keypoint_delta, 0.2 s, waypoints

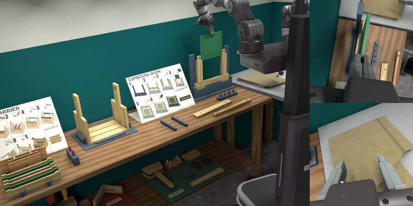R 759 683 2140, -25 54 80, 95 0 30, 62. L 350 389 2111, 36 91 22, 54 -1 -84, 5. Base. Camera 832, -4 38 92, 100 9 0

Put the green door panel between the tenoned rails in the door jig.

R500500500 L501511500496502504502502495 B500500500
